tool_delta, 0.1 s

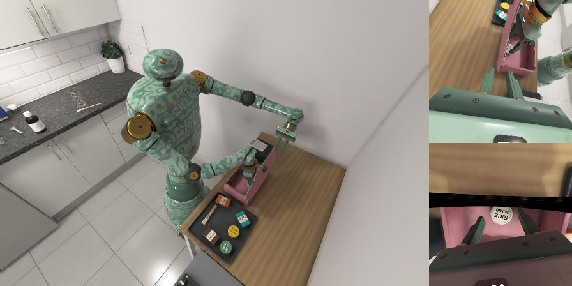R 211 936 621, 24 97 -9, -38 1 -92, 70. L 357 814 746, -43 71 -55, -80 -1 61, 26. Base. Camera 1003, -1 71 70, 100 1 0

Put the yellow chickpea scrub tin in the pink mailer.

R503513461500500500500 L500500500 B500500500
